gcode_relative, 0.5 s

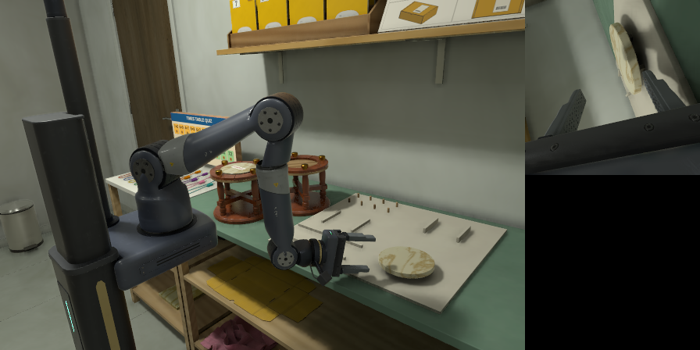R 379 -434 77, 80 -58 -17, -14 10 -99, 77. Base. Camera -380 -884 583, 64 70 -31, 72 -69 -7

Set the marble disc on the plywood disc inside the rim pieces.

G91 G1 X20.9 Y-15.3 Z-9.1
